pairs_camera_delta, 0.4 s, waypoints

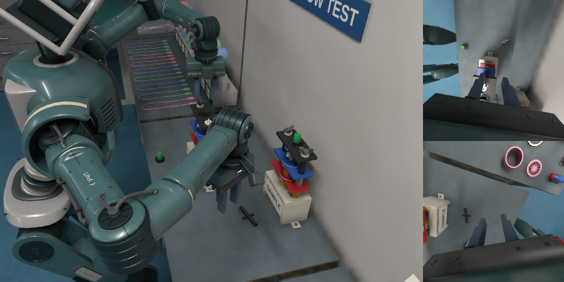R 38 140 829, -3 81 58, -70 40 -59, 32. L -20 -140 1122, -3 82 57, 99 -7 15, 36. Base. Camera 790, 3 -81 -58

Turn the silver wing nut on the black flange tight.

R: position x=+0 y=+0 z=+0 | L: position x=+27 y=+12 z=-16 rotation rx=+0.9 ry=-14.5 rz=-10.2 grip=-1 | base forward=+0 left=+0 turn_left=+0.0
